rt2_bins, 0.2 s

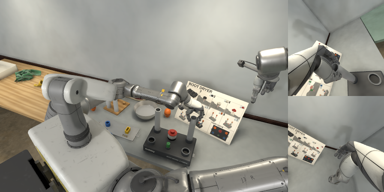R 721 -292 519, 0 0 -100, 100 -8 0, 69, tips 12 8 134, 26 93 135, 7 94 135, -11 43 71. L 673 -58 254, 3 0 -100, -73 69 -2, 28, tips 15 -28 134, 26 -71 136, 7 -73 135, -11 -46 60. Base. Camera -64 -377 993, 58 55 -60, 69 -73 -1

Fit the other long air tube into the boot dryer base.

0 128 128 128 128 128 128 84 128 128 128 128 128 128 128 128 128 128 128 128 129 128 122 128 128 128 222 128 128 128 128 128 128 128 128 128 128 128 128 128 128 128
